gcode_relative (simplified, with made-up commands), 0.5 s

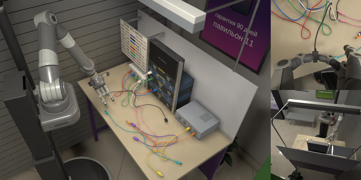R 387 292 92, 37 -12 -92, -7 -99 10, 12, tips 0 -20 158, 30 98 176, 0 15 160, -30 103 173. Camera 146 -994 1338, 25 68 -69, 94 -35 0

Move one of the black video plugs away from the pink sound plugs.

G91 G1 X-40.8 Y55.0 Z-63.5 A-0.3 B-0.1 C-7.1 S0.0
